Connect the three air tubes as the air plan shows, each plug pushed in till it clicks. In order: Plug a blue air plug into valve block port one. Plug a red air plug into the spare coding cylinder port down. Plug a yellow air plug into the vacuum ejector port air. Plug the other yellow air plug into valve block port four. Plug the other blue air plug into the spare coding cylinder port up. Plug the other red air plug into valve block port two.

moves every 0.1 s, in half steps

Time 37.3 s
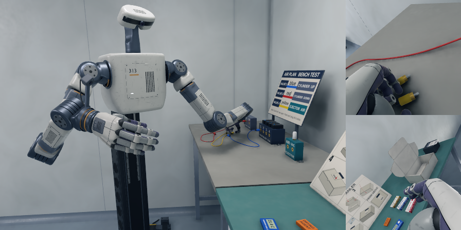C510 R481541407590531531532503405096t515488623i521606624m504606625r487607622l472604602e380569467 L599614657516595525584500446016t517475607i517432607m507457574r490460566l479461560e553573572

L510512494
L512508493
L510508494
L507510497
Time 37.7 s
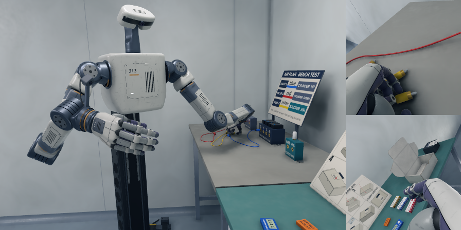C510 R481542407590531531532503405096t515488623i521606624m504606625r487607622l472604602e380569467 L600615656517595525584500446016t517475607i517432607m507457574r490460566l479461560e554573572

L504508499
hold
L500502500
hold
hold
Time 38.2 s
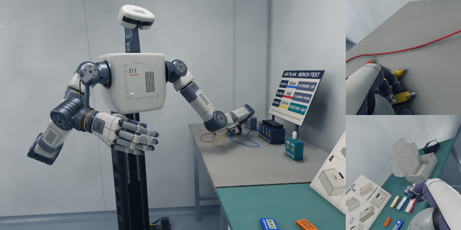C510 R481542407590531531532503405096t515488623i521606624m504606625r487607622l472604602e380569467 L601616656517595525584499446016t517475606i517432607m507457574r490460566l479461560e554573572

L492502498502508500500t501495500i501505500
L486502497502518500500
L484500498502522500500
L487500503502520500500i500505500
